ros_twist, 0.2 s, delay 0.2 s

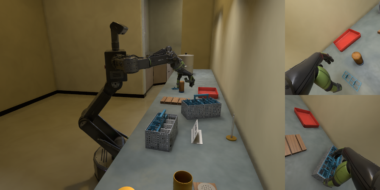R 480 -399 208, 1 1 -100, 100 6 1, 77, tips 15 1 124, 24 93 126, 6 93 125, -10 40 66, -21 39 60. L 648 263 219, -1 0 -100, -89 45 1, 78, tips 15 0 125, 24 -93 125, 6 -93 125, -10 -40 66, -22 -39 59. Base. Camera 22 -1624 530, 12 95 -29, 99 -14 -3

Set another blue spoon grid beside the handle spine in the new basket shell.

right_twist: {linear: {x: 0.001, y: 0.003, z: 0.001}, angular: {x: 0.00, y: 0.00, z: 0.00}}
right_gripper: {position: 0.077}
right_thumb: {thumb_x: 0.000, thumb_y: 0.000, thumb_z: 0.000}
right_index: {index_x: 0.000, index_y: 0.000, index_z: 0.000}
right_middle: {middle_x: 0.000, middle_y: 0.000, middle_z: 0.000}
right_ring: {ring_x: 0.000, ring_y: 0.000, ring_z: 0.000}
right_little: {little_x: 0.000, little_y: 0.000, little_z: 0.000}
left_twist: {linear: {x: 0.001, y: 0.022, z: -0.158}, angular: {x: 0.03, y: -0.02, z: 0.72}}
left_gripper: {position: 0.077}
left_thumb: {thumb_x: 0.000, thumb_y: 0.000, thumb_z: 0.000}
left_index: {index_x: 0.000, index_y: 0.000, index_z: 0.000}
left_middle: {middle_x: 0.000, middle_y: 0.000, middle_z: 0.000}
left_ring: {ring_x: 0.000, ring_y: 0.000, ring_z: 0.000}
left_little: {little_x: 0.000, little_y: 0.000, little_z: 0.000}
cmd_vel: {linear: {x: 0.000, y: 0.000}, angular: {z: 0.00}}
